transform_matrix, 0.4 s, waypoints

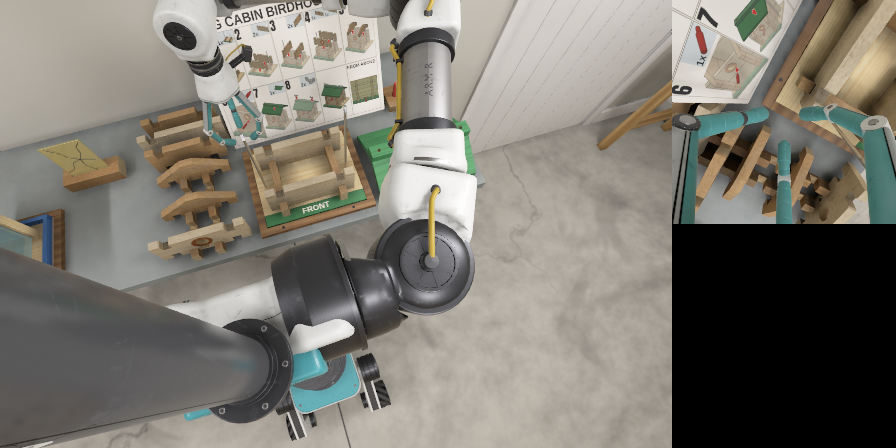R 498 -26 127, 1 -1 -100, -100 2 -1, 39, tips 0 -27 199, 22 13 200, -22 13 200. Base. Camera -38 -97 792, 35 -9 -93, -32 -95 -3
matrix: -0.025 -1.000 0.006 0.498 -1.000 0.025 -0.010 -0.026 0.009 -0.006 -1.000 0.127; gripper: 0.039; thumb: 0.000 -0.027 0.199; index: 0.022 0.013 0.200; middle: -0.022 0.013 0.200
base: 0.000 0.000 0.000

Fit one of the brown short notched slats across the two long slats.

matrix: -0.021 -1.000 -0.001 0.548 -1.000 0.021 -0.002 0.123 0.002 0.001 -1.000 0.110; gripper: 0.040; index: 0.022 0.013 0.199
